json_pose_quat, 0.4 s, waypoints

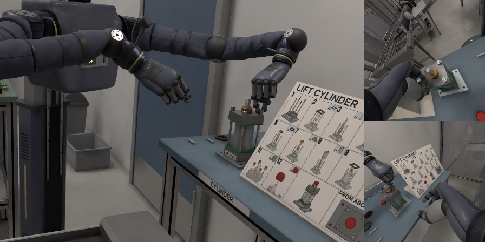R 495 -64 205, 12 70 -71, 99 -17 0, 11, tips 15 28 124, 15 65 125, 6 43 74, -10 40 66, -21 39 60. L 632 162 171, 5 -1 -100, 29 96 1, 4, tips 15 -33 124, 17 -59 126, 6 -45 62, -10 -42 56, -22 -41 51. Base. Camera 1055 -956 427, -51 82 -26, 84 54 9
{"right": {"position": [0.495, -0.064, 0.205], "rotation": [0.248, -0.705, -0.597, -0.293], "gripper": 0.011, "thumb": [0.015, 0.028, 0.124], "index": [0.015, 0.065, 0.125], "middle": [0.006, 0.043, 0.074], "ring": [-0.010, 0.040, 0.066], "little": [-0.021, 0.039, 0.060]}, "left": {"position": [0.632, 0.162, 0.171], "rotation": [0.025, 0.149, 0.989, 0.001], "gripper": 0.004, "thumb": [0.015, -0.033, 0.124], "index": [0.017, -0.059, 0.126], "middle": [0.006, -0.045, 0.062], "ring": [-0.010, -0.042, 0.056], "little": [-0.022, -0.041, 0.051]}, "base": [0.000, 0.000, 0.000]}

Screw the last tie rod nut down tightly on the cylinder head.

{"right": {"position": [0.494, -0.064, 0.205], "gripper": 0.012, "middle": [0.007, 0.043, 0.073], "little": [-0.022, 0.039, 0.060]}, "left": {"position": [0.631, 0.162, 0.174], "rotation": [0.019, -0.257, 0.966, 0.003], "gripper": 0.007, "thumb": [0.016, -0.030, 0.124], "index": [0.017, -0.062, 0.126], "little": [-0.021, -0.041, 0.051]}}
